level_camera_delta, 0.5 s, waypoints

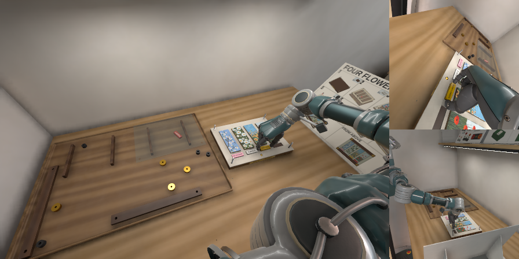R 297 521 399, 0 100 -1, -96 0 -28, 32, tips 15 14 124, 15 78 125, 6 45 63, -10 42 56, -22 42 51. Base. Head -38 46. Camera 560, 0 72 69, 100 0 0

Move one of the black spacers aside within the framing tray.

R502500500500500500501t500501500i500501500m500499508r500498505l501498504 B500500500
